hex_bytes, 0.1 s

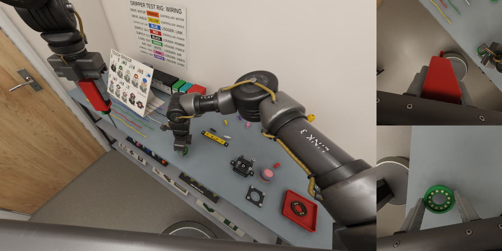R -29 614 366, 0 100 0, 16 0 99, 55. L -279 275 354, 0 100 -1, 100 0 -4, 42. Base. Camera 1521, 0 76 65, 100 0 0

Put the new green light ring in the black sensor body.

7C880C7197FB8037A58A5800800800800800800B58800800800
